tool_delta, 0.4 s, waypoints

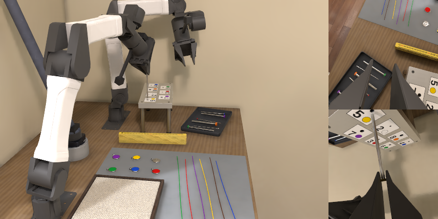R -64 309 1160, 35 62 70, -89 -1 46, 9. L 84 272 1152, 18 78 -60, -98 17 -7, 30. Camera 531, 0 36 93, 100 1 0

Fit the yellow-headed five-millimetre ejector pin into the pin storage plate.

R507500509500502500491 L500500500500500500500
